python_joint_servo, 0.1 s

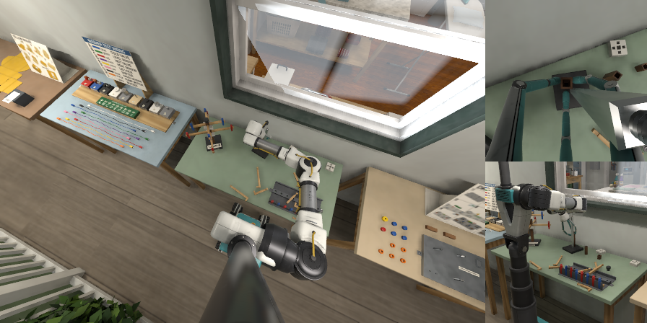R joints 76 -2 -101 75 52 -82 -134, 666 121 137, 40 -16 -90, -73 -64 -22, 28, tips 0 -19 200, 18 11 199, -18 10 199. Torso joints 424. Base. Camera 38 20 1180, 35 15 -92, 39 -92 0
arm.servo_j([1.319, -0.027, -1.762, 1.311, 0.911, -1.438, -2.346])
arm.gripper.move(0.028)
arm.move_thumb(0.000, -0.019, 0.200)
arm.move_index(0.018, 0.011, 0.199)
arm.move_middle(-0.018, 0.010, 0.199)
torso.move(0.424)
base.move(0.000, 0.000, 0.000)

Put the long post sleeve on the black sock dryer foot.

arm.gripper.move(0.020)
arm.move_thumb(0.000, -0.014, 0.200)
arm.move_index(0.014, 0.008, 0.199)
arm.move_middle(-0.014, 0.008, 0.199)
